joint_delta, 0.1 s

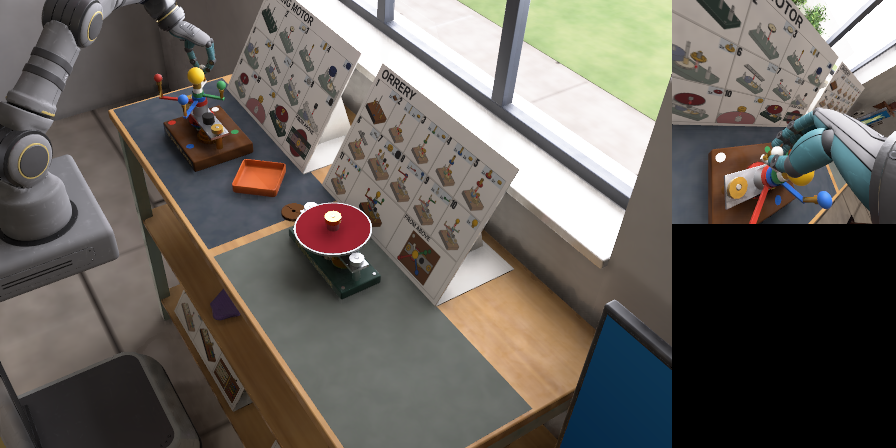R joints -27 44 23 68 126 -79 -72, 519 265 170, 0 0 -100, 67 -74 0, 8, tips 13 27 104, 20 48 105, 5 48 106. Torso joints 524. Base. Camera 2 -1208 1043, 38 64 -66, 86 -51 0

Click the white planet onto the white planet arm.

R501499501498501497497492t500506499i499496499m500496498 B500500500
